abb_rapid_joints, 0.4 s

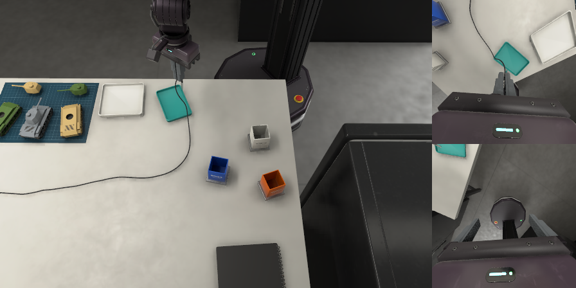R joints 157 0 -129 112 -28 49 -153, 375 28 262, 0 0 -100, 0 -100 0, 110. L joints 110 31 -120 73 -75 20 151, 596 247 143, 4 1 -100, 35 -93 0, 2. Torso joints 697. Camera 859 803 845, -28 -40 -87, -82 57 0
T_ROB_R: MoveAbsJ [157.3,0.1,-128.8,112.5,-27.9,49.4,-153.0], vmax, fine, tool0;
T_ROB_R: g_MoveTo 110.0;
T_ROB_L: MoveAbsJ [109.9,31.2,-120.2,72.6,-75.0,19.9,150.7], vmax, fine, tool0;
T_ROB_L: g_MoveTo 2.0;
Set_torso [697.4];

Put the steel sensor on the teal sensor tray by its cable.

T_ROB_R: MoveAbsJ [157.1,0.0,-128.8,112.5,-27.8,49.2,-152.9], vmax, fine, tool0;
T_ROB_L: MoveAbsJ [101.9,30.6,-115.2,72.7,-71.8,12.9,170.8], vmax, fine, tool0;
T_ROB_L: g_MoveTo 0.0;
Set_torso [698.6];
